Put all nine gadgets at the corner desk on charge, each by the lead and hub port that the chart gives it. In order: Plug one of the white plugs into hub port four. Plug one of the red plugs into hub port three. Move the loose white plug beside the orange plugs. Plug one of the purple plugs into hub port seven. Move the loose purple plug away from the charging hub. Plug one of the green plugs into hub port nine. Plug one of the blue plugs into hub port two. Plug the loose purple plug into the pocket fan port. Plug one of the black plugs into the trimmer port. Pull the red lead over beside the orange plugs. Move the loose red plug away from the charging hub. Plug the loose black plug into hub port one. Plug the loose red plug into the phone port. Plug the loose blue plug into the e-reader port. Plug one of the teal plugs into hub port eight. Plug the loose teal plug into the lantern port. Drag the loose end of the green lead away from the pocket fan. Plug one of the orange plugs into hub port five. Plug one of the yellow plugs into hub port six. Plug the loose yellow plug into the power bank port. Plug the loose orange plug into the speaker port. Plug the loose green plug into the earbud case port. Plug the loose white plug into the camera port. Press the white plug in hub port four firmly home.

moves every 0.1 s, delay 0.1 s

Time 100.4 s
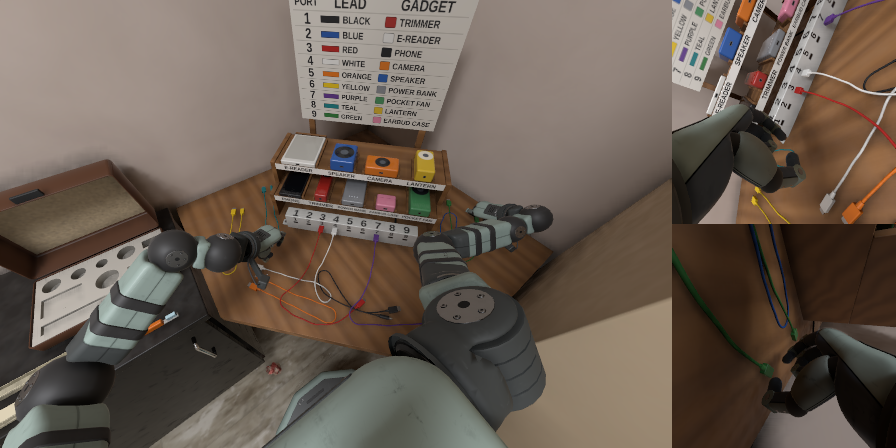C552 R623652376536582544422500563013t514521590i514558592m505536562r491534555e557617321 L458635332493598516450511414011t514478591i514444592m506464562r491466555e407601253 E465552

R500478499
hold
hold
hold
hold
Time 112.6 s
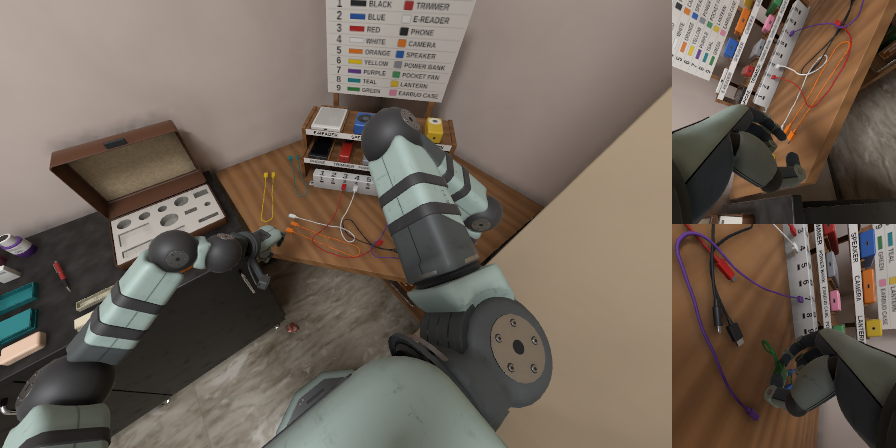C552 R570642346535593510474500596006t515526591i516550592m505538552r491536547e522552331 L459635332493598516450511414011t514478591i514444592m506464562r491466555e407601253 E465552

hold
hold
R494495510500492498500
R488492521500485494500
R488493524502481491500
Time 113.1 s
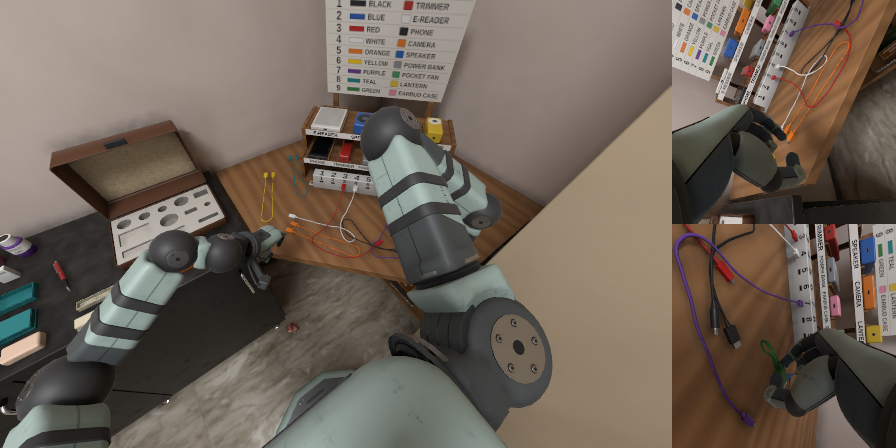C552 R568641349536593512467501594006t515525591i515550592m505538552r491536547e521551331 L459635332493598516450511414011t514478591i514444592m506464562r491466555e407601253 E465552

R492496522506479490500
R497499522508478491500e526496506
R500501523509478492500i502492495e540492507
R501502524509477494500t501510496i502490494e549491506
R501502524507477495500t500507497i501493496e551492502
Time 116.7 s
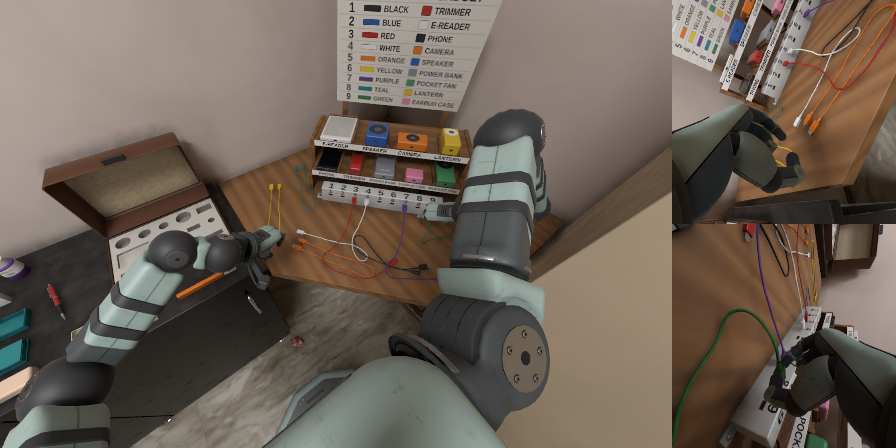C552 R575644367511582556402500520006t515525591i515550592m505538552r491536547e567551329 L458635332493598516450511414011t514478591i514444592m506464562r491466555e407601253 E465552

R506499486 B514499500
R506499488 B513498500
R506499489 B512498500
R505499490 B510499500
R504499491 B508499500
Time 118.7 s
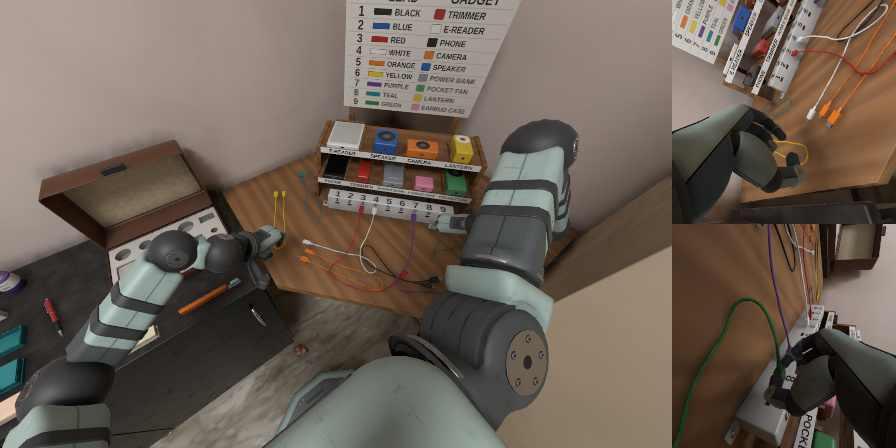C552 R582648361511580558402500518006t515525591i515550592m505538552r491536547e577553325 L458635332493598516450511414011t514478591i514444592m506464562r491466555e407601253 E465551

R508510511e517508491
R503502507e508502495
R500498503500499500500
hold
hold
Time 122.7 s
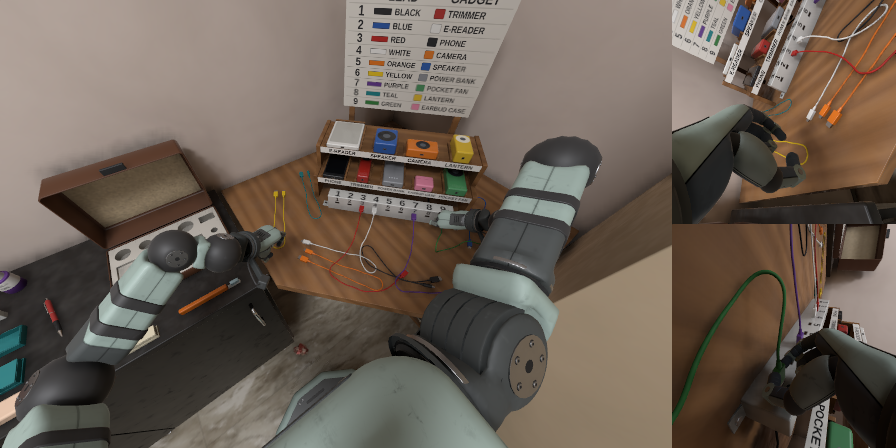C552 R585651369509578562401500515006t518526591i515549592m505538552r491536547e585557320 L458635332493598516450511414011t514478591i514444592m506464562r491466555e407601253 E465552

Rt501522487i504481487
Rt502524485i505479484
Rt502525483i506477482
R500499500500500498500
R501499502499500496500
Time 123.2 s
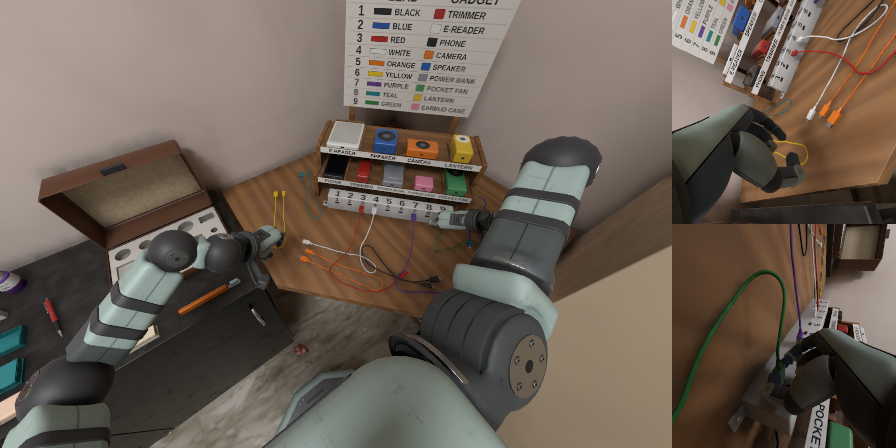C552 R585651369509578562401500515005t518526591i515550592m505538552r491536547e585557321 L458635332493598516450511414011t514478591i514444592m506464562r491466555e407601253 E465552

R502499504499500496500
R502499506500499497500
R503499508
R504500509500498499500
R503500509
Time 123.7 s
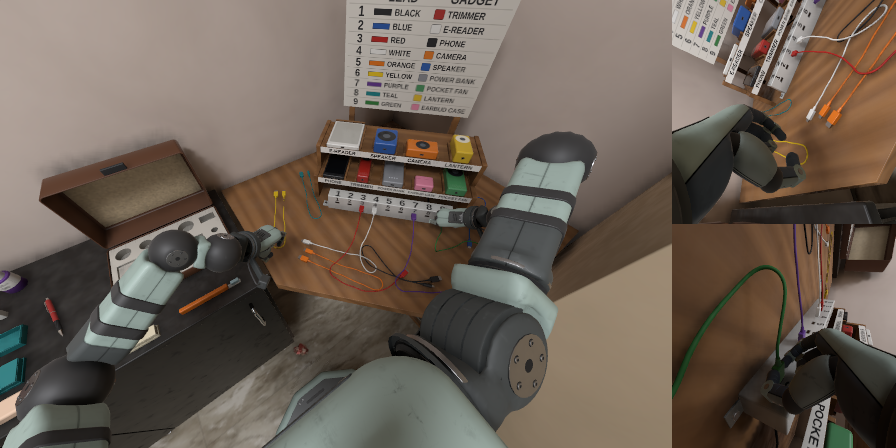C552 R586651371512578561401505513005t521527591i515550592m505538552r491536547e583556322 L459635332493598517450511414011t514478591i514444592m506464562r491466555e407601254 E465552

R503500508501499499500
hold
R502499503t498524483i506477481
R501499502500500500500
hold
Rt497519489i504481487
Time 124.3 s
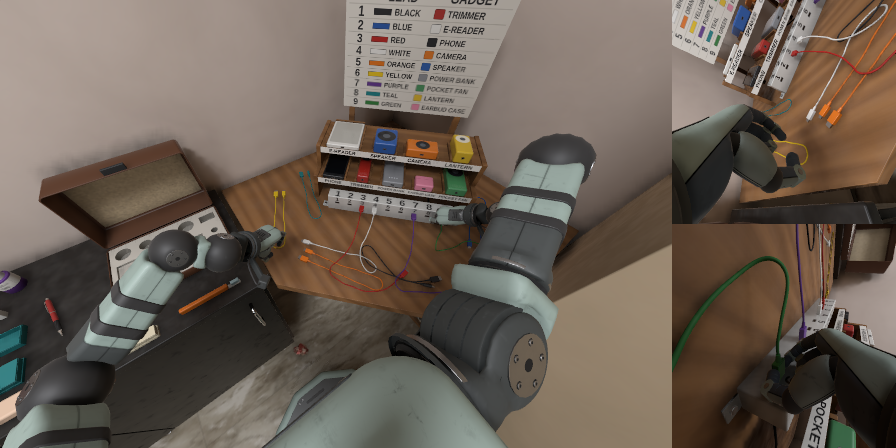C552 R586651373511578562401505511005t521527591i515550592m505538552r491536547e583557322 L458635332493598516450511414011t514478591i514444592m506464562r491466555e407601254 E465552

R501499502500500497500t499507497i502493496
R501497502500500494500t500499500i500499500
R500493500499500493500i500501500
R498487496498500494500t499498500
R496477489498500500500i500501500
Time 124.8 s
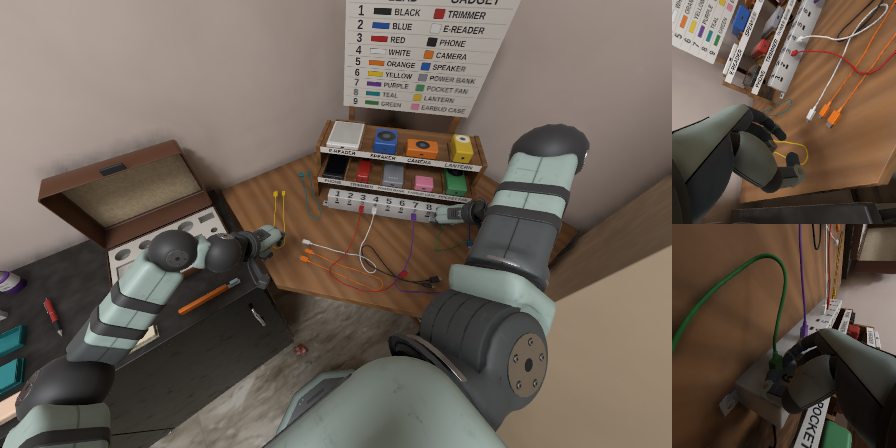C552 R586650373517578561401513511006t521526591i515551593m505538552r491536547e579554323 L458635332493598516450511414011t514478591i514444592m506464562r491466555e407601253 E465552

R494469484498502505500t499498500i499502500m500499502r500499501e495476493
R495473487495509506500t497496500i499505499m500499505r500499504e493475493
R497481493492517504500t495493500i499508499m500499507
R498485497490523504500t495495500m500499506r500499505
R499484497489527505500m500500505r500499504
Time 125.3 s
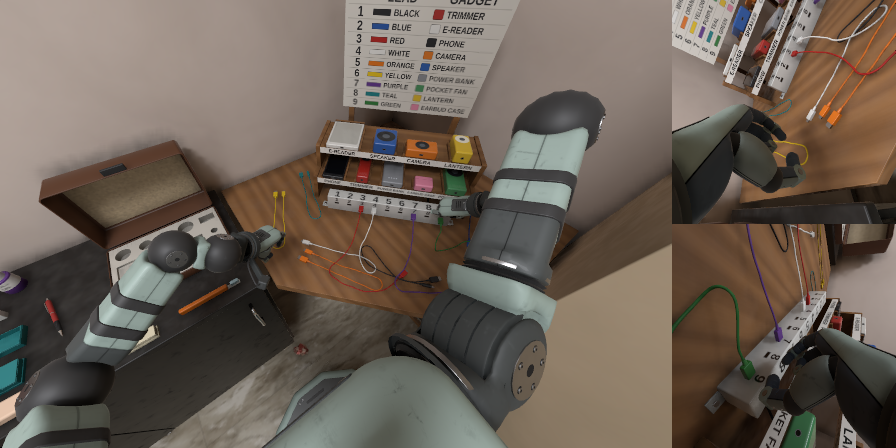C552 R584638368521584550404508527014t517521590i514557592m505537558r491535550e573542322 L458635332493598517450511414011t514478591i514444592m506464562r491466555e407601253 E465552

R500484495490529506500t498500500i500501500r500499504
R501485493490529507500m500500502
R503486491491529508500
R504488490492529508500m500500501
R505490489494529509500
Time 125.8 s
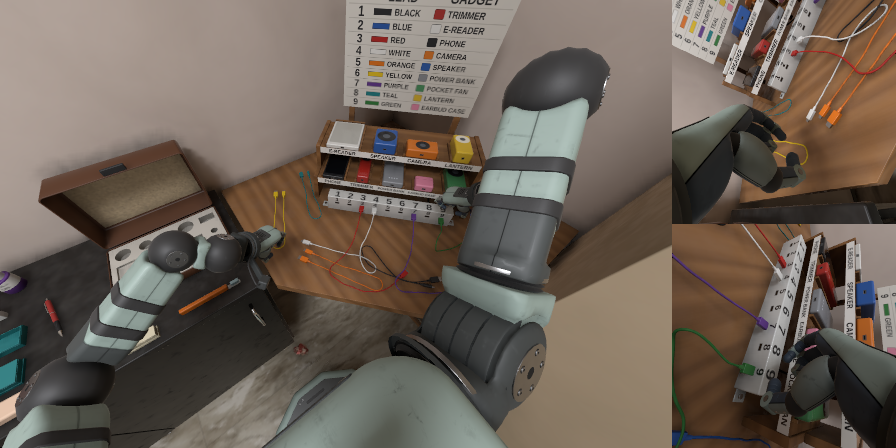C552 R585631364528594520429507570016t515520590i514559592m505537562r491534555e562530319 L458635332493598516450511414011t514478591i514444592m506464562r491466555e407601253 E465552

R507492489495530509500
R509493488496530509500
R511494487498530508500
R513494487499530508500
R514496488500530507500
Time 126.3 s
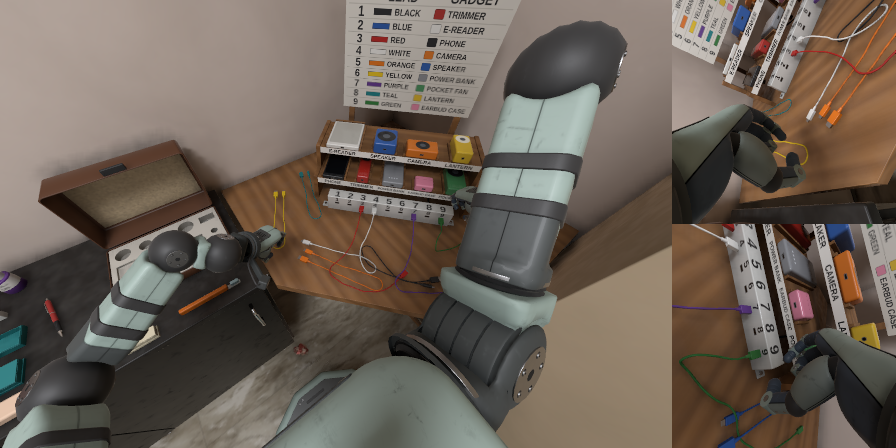C552 R589628357518598499475506597016t514520590i514559592m505537562r491534555e558524315 L458635332493598516450511414011t514478591i514444592m506464562r491466555e407601253 E465552

R514497489501530506500
R514499489501530505500
R514501490501530503500
R514503491502530501500
R514505491502531500500
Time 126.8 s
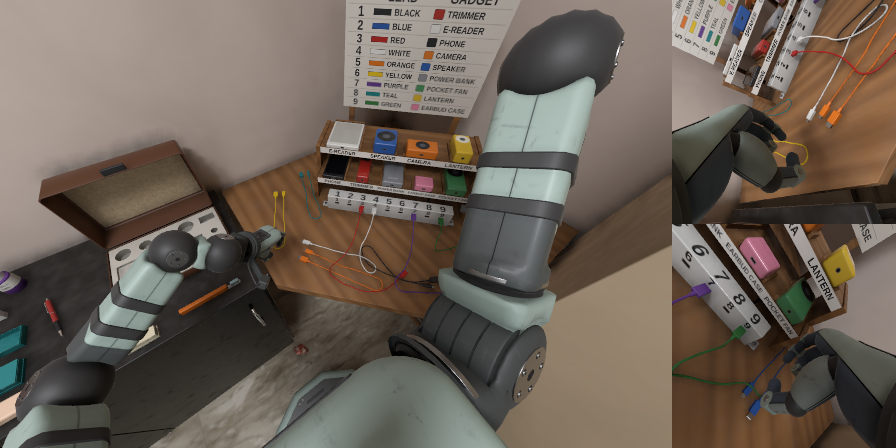C552 R597628352506600494529504596016t514520590i514559592m505537562r491534555e555522314 L458635332493598516450511414011t514478591i514444592m506464562r491466555e407601253 E465552

R514506492501531500500
R514508492500530499500
R514509493500530498500
R514509494499530497500
R513509495497531496500
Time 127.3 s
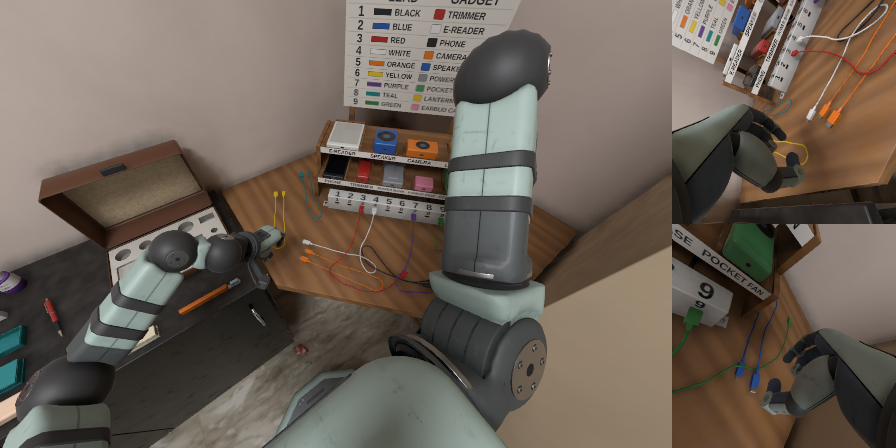C552 R604633349504600491575503566016t514520590i514559592m505537562r491534555e546527320 L458635332493598516450511414011t514478591i514444592m506464562r491466555e407601253 E465552

R512510495496530497500
R512511495496530497500
R512512496495530497500
R510513496494530498500
R508514497493530499500
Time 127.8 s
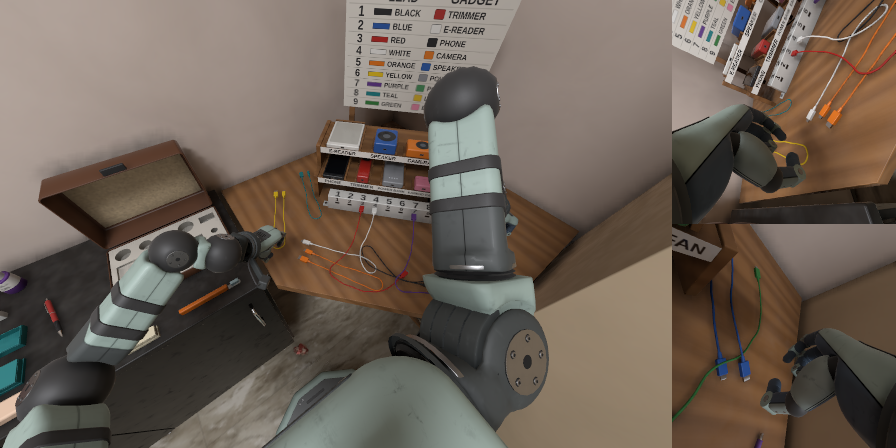C552 R611639347502598480599501517016t514520590i514559592m505537562r491534555e542537327 L459635332493598516450511414011t514478591i514444592m506464562r491466555e407601253 E465552

R507516497493528499500
R507520497495520499500
R507522497497512500500
R504514497
hold
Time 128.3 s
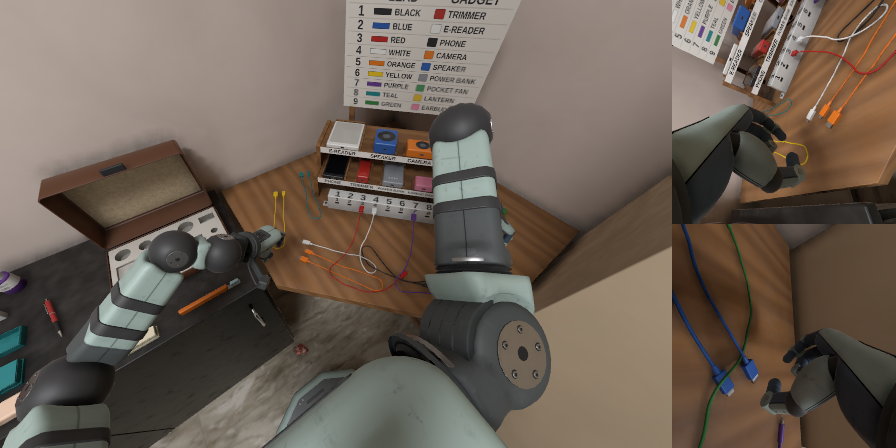C552 R615649345494596471598500479016t514520590i514559592m505537562r491534555e549551333 L458635332493598516450511414011t514478591i514444592m506464562r491466555e407601253 E465552

R499499498
hold
R500501499501501500500
R500510502508504498500
R500519505515507496500
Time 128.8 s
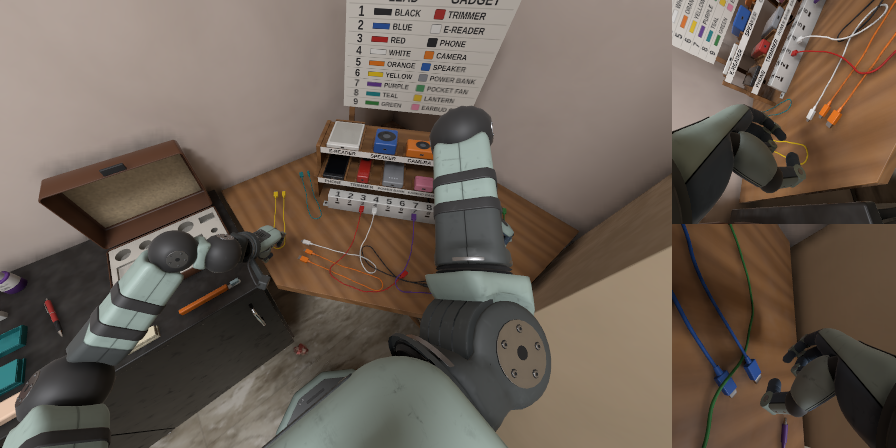C552 R615650345494596473598500478016t514520590i514559592m505537562r491534555e550552333 L458635332493598516450511414011t514478591i514444592m506464562r491466555e407601253 E465552

R499520503512506497500
R499517500
R500511499
R502506498
R505501497
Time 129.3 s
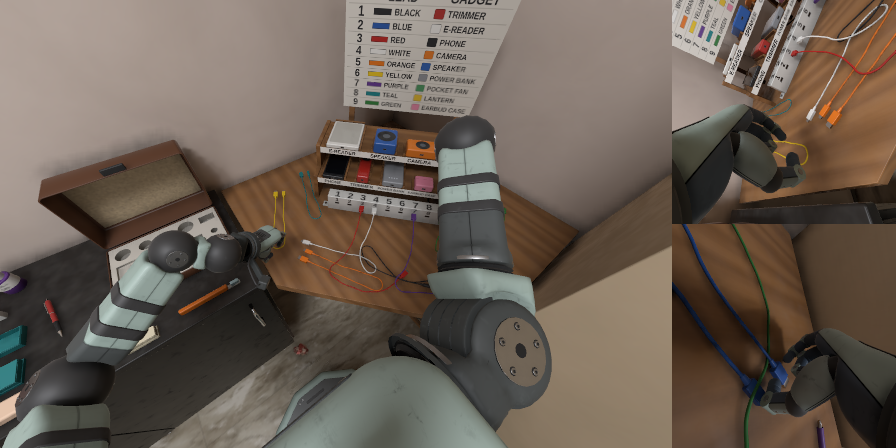C552 R615659347496599486596500472016t514520590i514559592m505537562r491534555e553556334 L458635332493598516450511414011t514478591i514444592m506464562r491466555e407601253 E465552

R509499496
R511500496
R510500496
R506501497
R502502498t500502500i500498500
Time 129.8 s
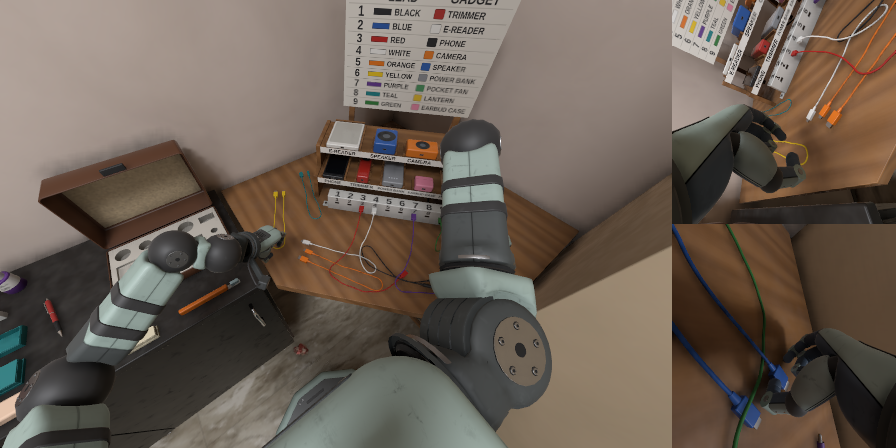C552 R619660346496599486596500472016t514520590i514559592m505537562r491534555e556558334 L458635332493598516450511414011t514478591i514444592m506464562r491466555e407601253 E465552

R500502498t500505500i500495500
hold
Ri501495500
Rt500502500i500495500
Ri500495500
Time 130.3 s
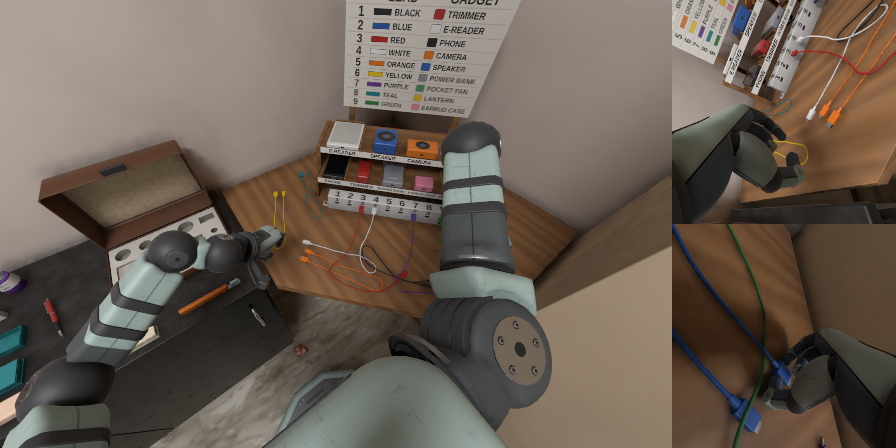C552 R620661346496599486596500472009t514524590i515554592m505537562r491534555e557559334 L458635332493598516450511414011t514478591i514444592m506464562r491466555e407601253 E465552

Rt500502500i500495500
Rt500499500i500499500
Rt500501499i500498499
Rt501503498i501497498m500500497r500500498
hold
Rt501504499i501496499r500500498
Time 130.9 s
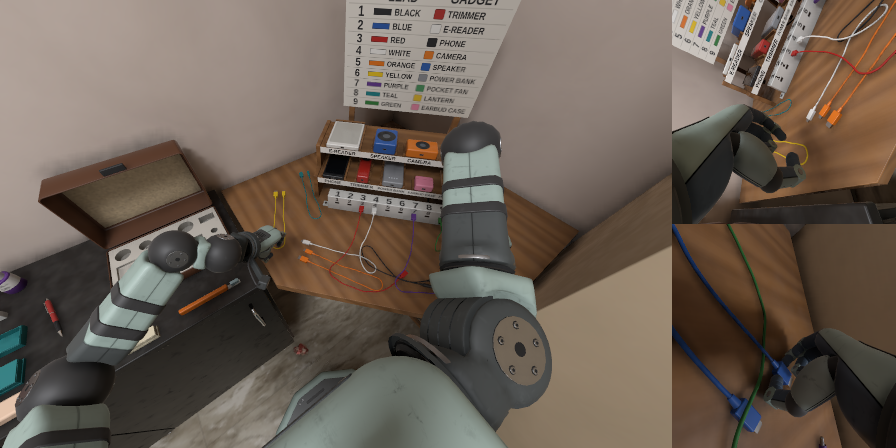C552 R620661346496599486596500472006t514525590i515551591m506537562r491534555e557559334 L458635332493598516450511414011t514478591i514444592m506464562r491466555e407601253 E465552

R500499499t500503499m500500497r500500498
Rr500500498
Rm500500497r500500498
Rm500500497r500500498
hold
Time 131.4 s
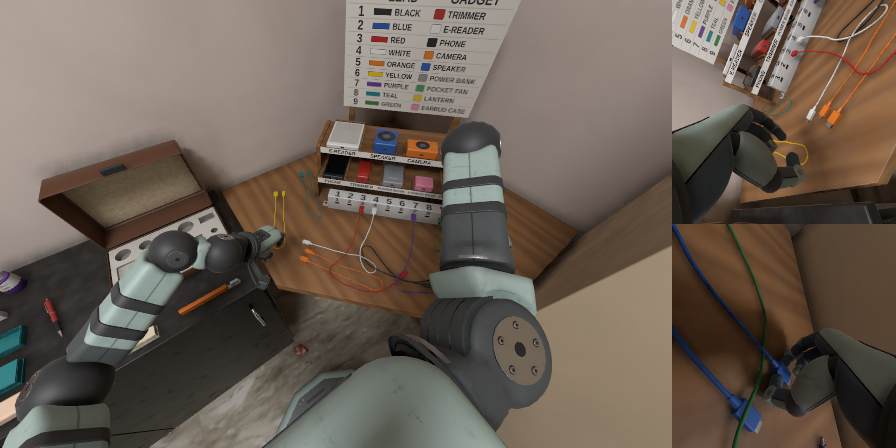C552 R620661346496599486596500472005t515525590i516550592m506537557r491534551e557559334 L458635332493598516450511414011t514478591i514444592m506464562r491466555e407601253 E465552

R499498496r500501498
R498496491500499500500
R496494483500497500500
R494494476501496500500
R493497473501496500500
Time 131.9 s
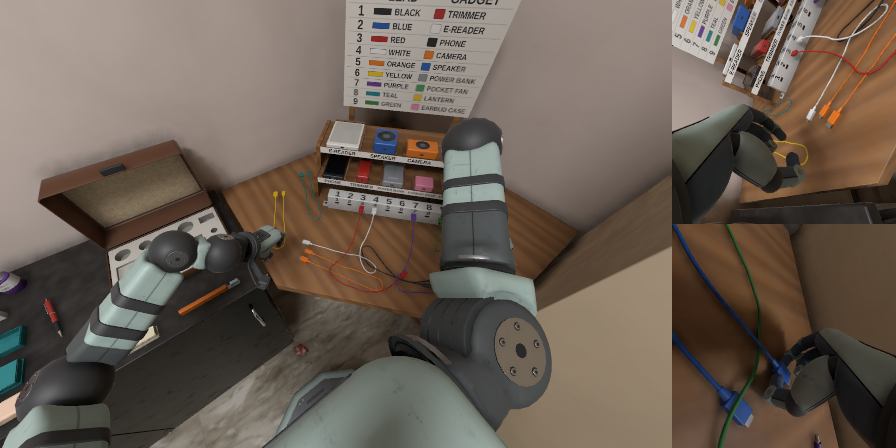C552 R619660342496599486597500474005t515526590i516550592m506537555r491535549e556556333 L458635332493598516450511414011t514478591i514444592m506464562r491466555e407601253 E465552

R494500474500496500500
R495503480499497500500
R497503488
R498502493500499500500t500502500i500498499
R499501497t500499500i500499500
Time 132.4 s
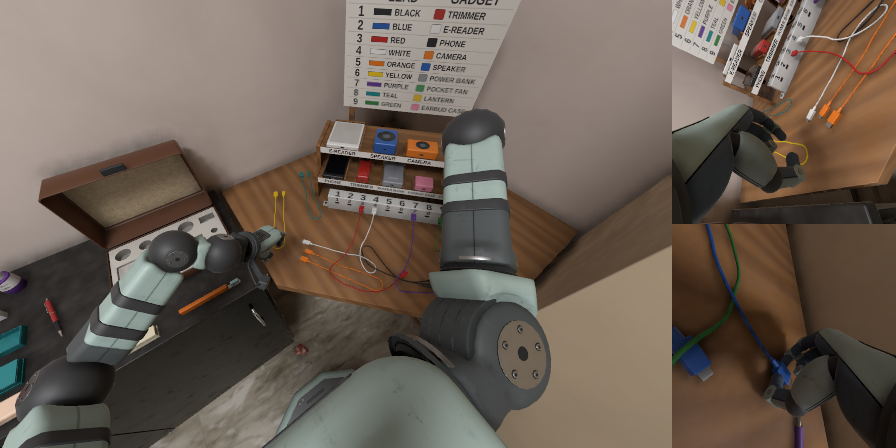C552 R616660332497599486598500479005t515526590i516550592m506537555r491535549e555553333 L458635332493598516450511414011t514478591i514444592m506464562r491466555e407601253 E465552

Ri500501500
R500499499
Rt500499500i500502500
Rt500498500i500502500
Rt499494500i499506500
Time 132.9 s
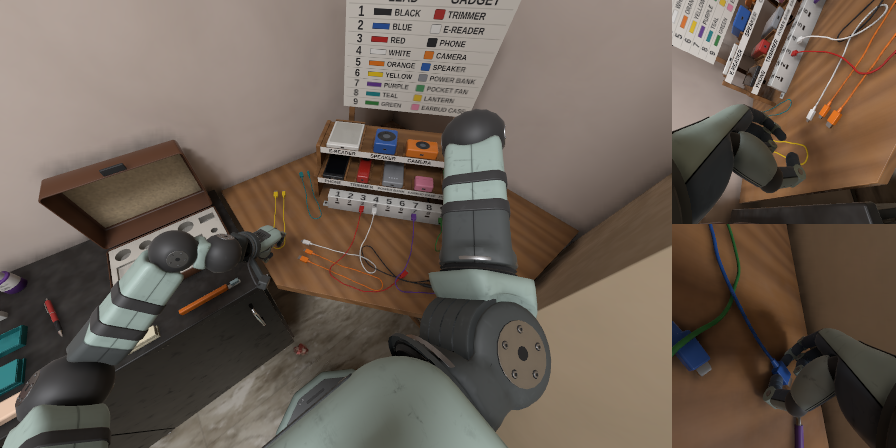C552 R616660331497599486598500480007t515524590i515552592m506537555r491535549e555553333 L458635332493598516450511414011t514478591i514444592m506464562r491466555e407601253 E465552

Ri499509500m500500504r500499503
Rt499497500i498509499m500500505r500499504
Rt500501500i499507499m500500505r500499505
Rt500501500i499501500m500500504r500499504
Ri500498500
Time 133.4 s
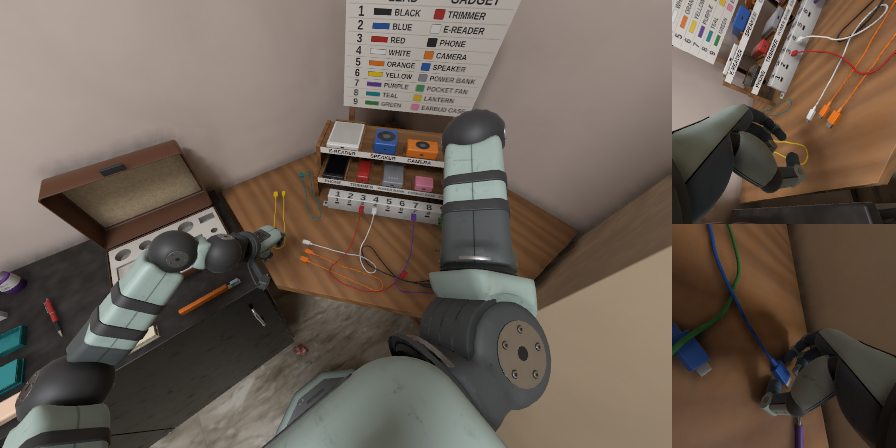C552 R616660331497599486598500480017t514519590i514561591m506537559r491534553e555553333 L458635332493598516450511414011t514478591i514444592m506464562r491466555e407601253 E465552

R500498500495500501500m500500502
R500498501485500503500i500498500
R500498503477500504500
R500498503474500505500
R500499502480500504500
